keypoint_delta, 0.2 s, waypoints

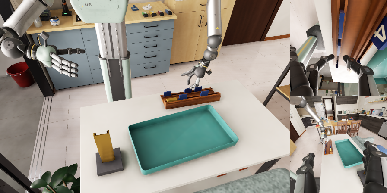R -275 402 642, 96 26 6, 7 -2 -100, 126, tips 0 -75 145, 23 74 147, 0 74 147, -23 74 147. L 291 759 911, -37 93 -8, 21 0 -98, 21, tips 0 20 145, 23 -103 129, 0 -19 147, -23 -98 133. Camera 843, 0 69 73, 100 0 0

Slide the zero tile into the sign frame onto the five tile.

R500500500 L499509499499500507501500498t500499499i500501501m500500500r500495495
